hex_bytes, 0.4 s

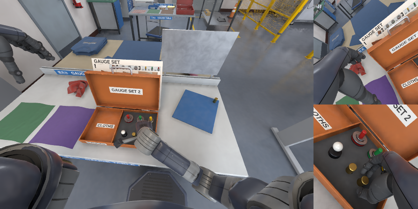R -81 563 232, -5 100 -1, -23 0 97, 30, tips 15 24 124, 24 69 126, 6 69 125, -10 40 66, -22 39 59. L -366 192 294, 0 100 0, -9 0 -100, 96, tips 15 12 123, 21 -106 124, 4 -106 125, -13 -107 122, -28 -104 102. Base. Head 5 52. Camera 605, 0 79 61, 100 0 0

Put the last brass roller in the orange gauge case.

7CC7FC66C800800800B02800800800800800800800800800800800800800800800800800800800800800000800800800800800800800800800800800800800800800800800800800800
